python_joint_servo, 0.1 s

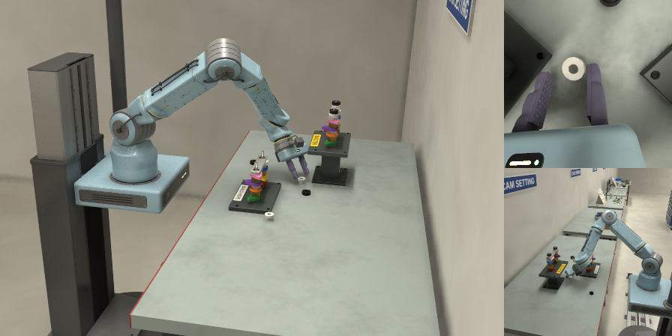R joints 19 49 48 116 -117 70 -69, 586 58 33, 46 -35 -82, -60 -80 0, 40. Torso joints 511. Base. Camera 790 -1773 783, -17 91 -37, 98 20 2
arm.servo_j([0.324, 0.863, 0.841, 2.030, -2.045, 1.213, -1.198])
arm.gripper.move(0.040)
torso.move(0.511)
base.move(0.000, 0.000, 0.000)

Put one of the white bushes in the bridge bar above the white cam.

arm.servo_j([0.321, 0.880, 0.828, 2.014, -2.058, 1.206, -1.196])
